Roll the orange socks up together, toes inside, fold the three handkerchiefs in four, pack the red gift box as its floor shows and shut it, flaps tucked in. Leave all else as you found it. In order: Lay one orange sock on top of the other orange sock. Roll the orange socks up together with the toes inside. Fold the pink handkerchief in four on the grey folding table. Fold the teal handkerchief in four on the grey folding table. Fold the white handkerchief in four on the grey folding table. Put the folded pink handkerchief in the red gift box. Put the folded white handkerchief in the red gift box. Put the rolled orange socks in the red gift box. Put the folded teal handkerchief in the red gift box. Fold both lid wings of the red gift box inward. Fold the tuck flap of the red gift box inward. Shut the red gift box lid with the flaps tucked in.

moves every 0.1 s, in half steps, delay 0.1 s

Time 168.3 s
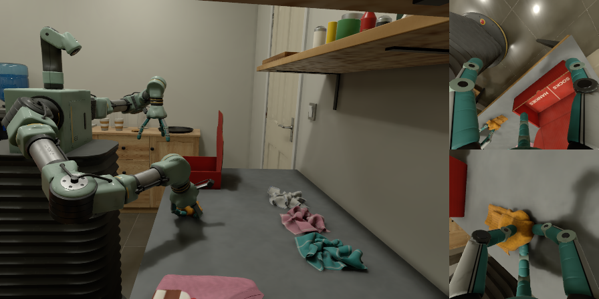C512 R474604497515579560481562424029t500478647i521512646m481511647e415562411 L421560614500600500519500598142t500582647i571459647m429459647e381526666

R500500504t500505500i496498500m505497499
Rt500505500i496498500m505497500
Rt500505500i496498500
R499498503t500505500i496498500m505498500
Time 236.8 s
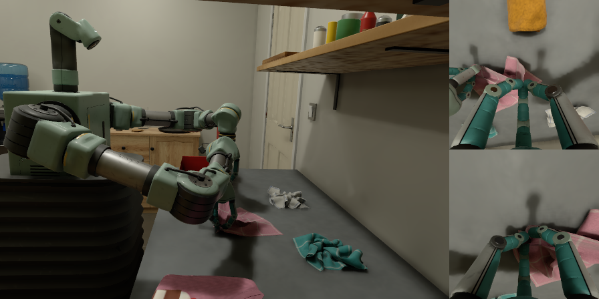C512 R497604472499600500568501573006t500501644i513509645m486509644e482556404 L503582510500600499467500595000t500507647i508494647m497496646e466534569

R509408467499488498500t500509495 L501440469500494500500
R511404462500488500500 L503436463500492500500
R514404458500488500500 L504436461500492500500
R517404452500488500500 L506438457500490500500
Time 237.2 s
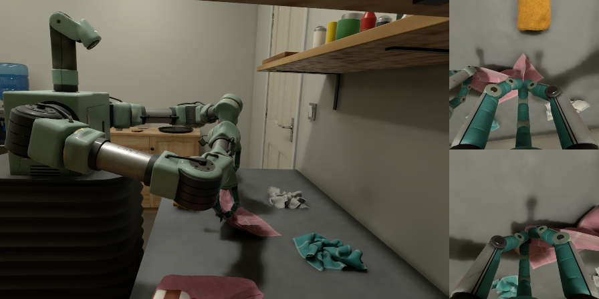C512 R499594468500600500564500577006t500501644i513509645m486509644e484546400 L503575507500600500465500594000t500507647i508494647m497496646e468528566

R518406449500488500500 L507440455500490500500
R520410444500490500500 L509442454500490500500
R520414440500492500500 L509444454500490500500
R521416437500492500500 L510446451500490500500
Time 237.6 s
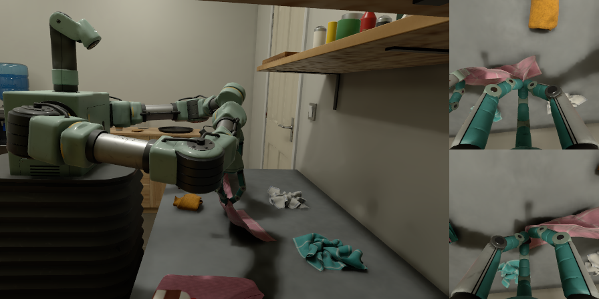C512 R502579461500600500559500581006t500501644i513509645m486509644e485535394 L504566501500600500460500592000t500507647i508494647m497496646e471522559

R522418434500492500500 L511448448500490500500
R523422432500492500500 L512450446500490500500
R524424429500492500500 L513452443500490500500
R524428425500490500500 L512454441500490500500
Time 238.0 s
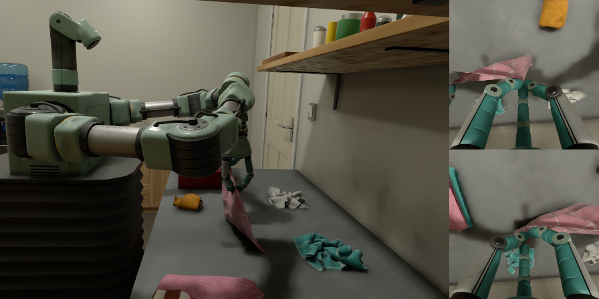C512 R506565450500600500555500583006t500501644i513509645m486509644e483525386 L507557492499600500454500589000t500507647i508494647m497496646e474516551

R525432422500490500500 L513456439502490499500
R523436418500488500500 L513460434501490497500
R525440417499488498500 L512462432499490498500
R522446419500488500500 L511466435499490498500
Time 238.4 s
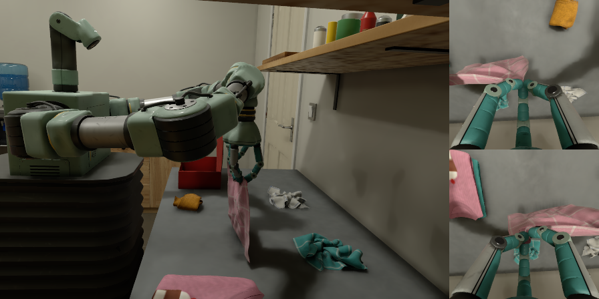C512 R510555438500600500551500586007t500501644i513509645m486509644e479516378 L509550482499600501450499586000t500507647i508494647m497496646e476510541

R520452424500490500500 L511470439500490500500
R517462437500490500500 L509476449500492500500
R512470450 L506484462500494500500
R508482470 L502490477
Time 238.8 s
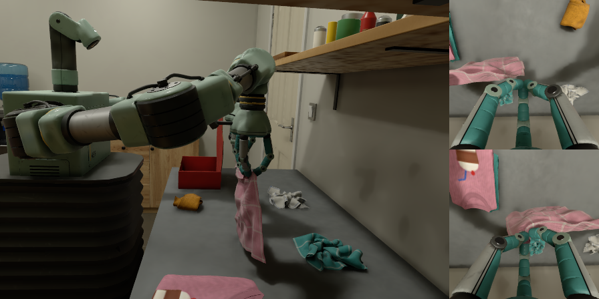C512 R513548427500600501546500589006t500501644i512510645m486509644e474509371 L511546473500600500446499584000t500506647i507495646m497496646e476506530

R503488488497498499500 L499494489
R499494498
hold
hold
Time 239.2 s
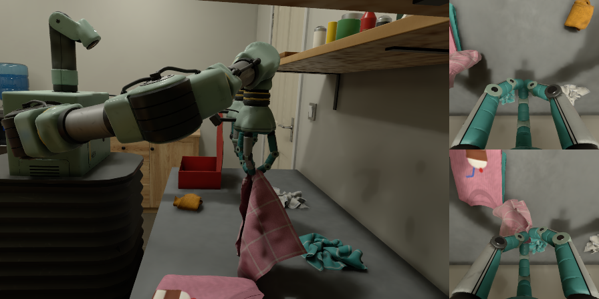C512 R515546422500600500544500590006t500501644i512510645m486509644e473507369 L512545469499600501444499583000t500506647i508496646m497497646e476505527

hold
Lt500493496i492505495m508506494
Lt500497498i497502498m503502498
R497496504 L497498504t500497498
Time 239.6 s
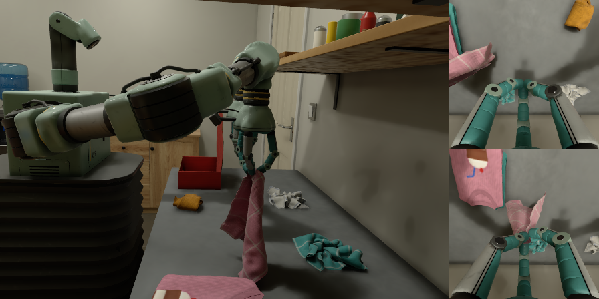C512 R515545422500600500544500590006t500501644i512510645m486509644e473507369 L512545469500600500444499583000t500506647i508496646m497496646e476505526

Lt500497498i497502498
hold
hold
hold
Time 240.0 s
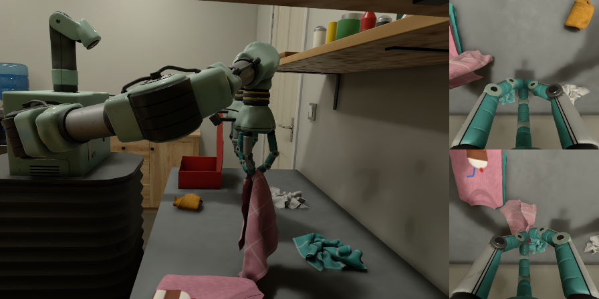C512 R515545422500600500544500590006t500501644i512510645m486509644e473507370 L512545469500600500444499583000t500508647i509496646m496496647e476506527

hold
L497496504t500497498
hold
Li497502498m503502498
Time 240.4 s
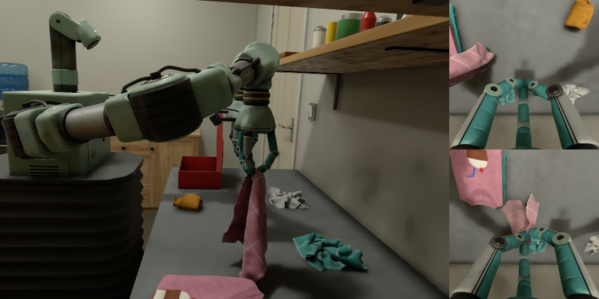C512 R515545422500600500544500590006t500501644i512510645m486509644e473507370 L512545469500600500444499583000t500508647i509496646m496496647e477506527

hold
L496498502
Li497502498
hold
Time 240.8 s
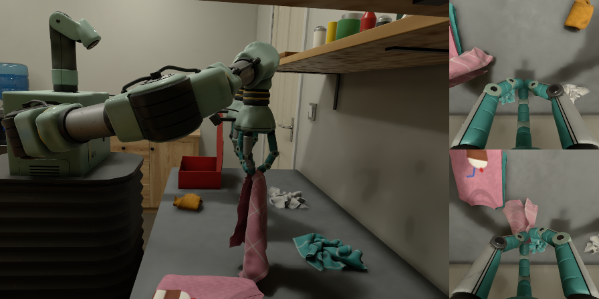C512 R515545422500600500544500590006t500501644i512510645m486509644e473507370 L512545469500600500444499583000t500508647i509496646m496496647e476505527

hold
hold
hold
hold
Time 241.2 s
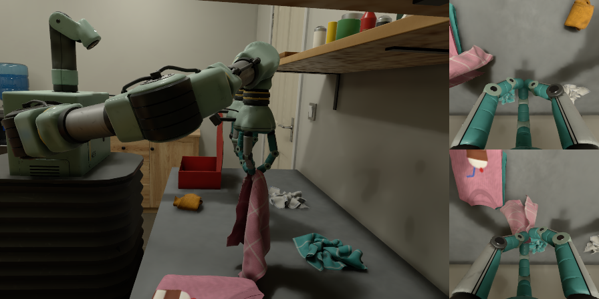C512 R515545422500600500544500590006t500501644i512510645m486509644e473507370 L512545469500600500444499583000t500508647i509496646m496496647e476505527

hold
hold
hold
hold
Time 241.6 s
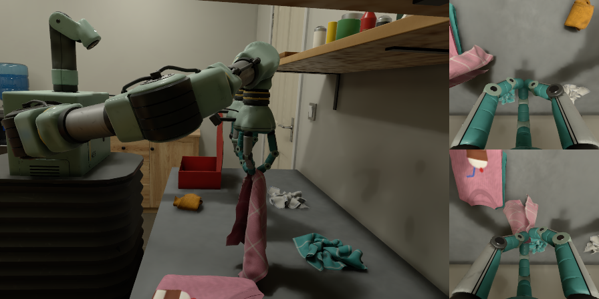C512 R515545422500600500544500590006t500501644i512510645m486509644e473507370 L512545469500600500444499583000t500508647i509496646m496496647e476505527

hold
hold
hold
hold
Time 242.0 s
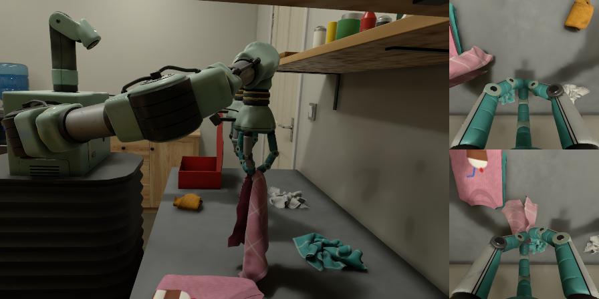C512 R515545422500600500544500590006t500501644i512510645m486509644e473507370 L512545469500600500444499583000t500508647i509496646m496496647e476505527

hold
hold
hold
hold
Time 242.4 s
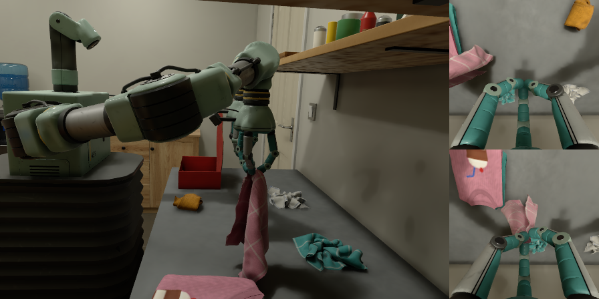C512 R515545422500600500544500590006t500501644i512510645m486509644e473507370 L512545469500600500444499583000t500508647i509496646m496496647e476505527

hold
hold
hold
hold
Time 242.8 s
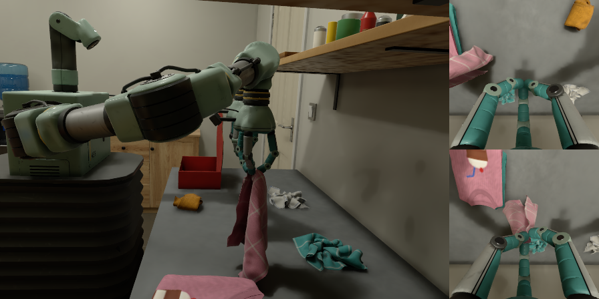C512 R515545422500600500544500590006t500501644i512510645m486509644e473507370 L512545469500600500444499583000t500508647i509496646m496496647e476505527

R497496504500504500500 L489504501500504496500t500498498m502501498
R496496506500508500500 L480512500500506491500t500506500i504497500m494497500e505524511
R496494511500514500500 L466522498501512484500t500516500i514492501m483490501
R498492514500520500500 L456532496501516479500t500521500i519489501m479487501
